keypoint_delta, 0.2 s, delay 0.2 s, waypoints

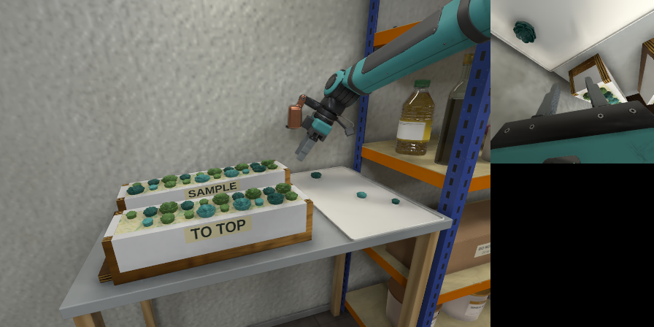R 162 227 722, -51 86 6, -13 -1 -99, 49. Camera 334, -2 33 94, 100 5 0

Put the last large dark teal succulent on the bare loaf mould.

R567562554504502499505502499
